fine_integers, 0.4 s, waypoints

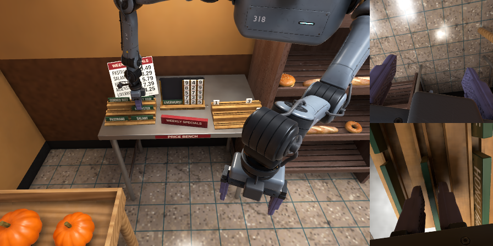R -9 -639 67, 0 0 -100, -93 -37 0, 22. L 568 -3 392, 0 0 -100, 0 -100 0, 94. Base. Camera 852 -40 857, -69 -26 -68, -34 94 -2
-893,-63881,6748,-25994,17602,-54,2189,56835,-282,39156,31412,1,13,9400,0,0,0

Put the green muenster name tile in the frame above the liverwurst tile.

-897,-63844,6729,-26015,17618,76,0,56832,-276,39155,31412,0,12,9400,16,17,-3
